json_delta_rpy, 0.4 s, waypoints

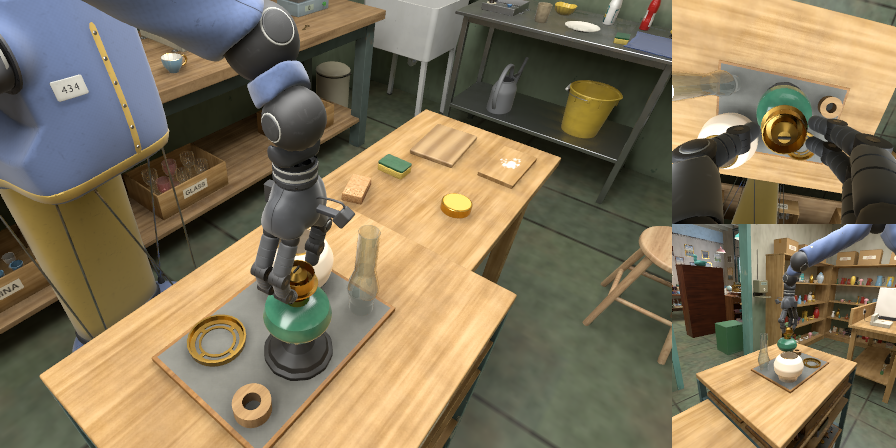R 807 -166 226, 0 0 -100, -1 -100 0, 61, tips 0 -43 177, 15 41 178, -15 41 178. Camera 1088 -573 746, -36 67 -65, 87 50 4

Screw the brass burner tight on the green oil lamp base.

{"arm": {"position": {"x": -0.5, "y": -0.8, "z": 0.2}, "rotation": {"roll": -0.1, "pitch": -0.4, "yaw": 43.9}, "grip": 0.39, "thumb": {"thumb_x": 0.0, "thumb_y": 2.0, "thumb_z": 0.0}, "index": {"index_x": 0.0, "index_y": -2.0, "index_z": 0.0}, "middle": {"middle_x": 0.0, "middle_y": -1.0, "middle_z": 0.0}}}
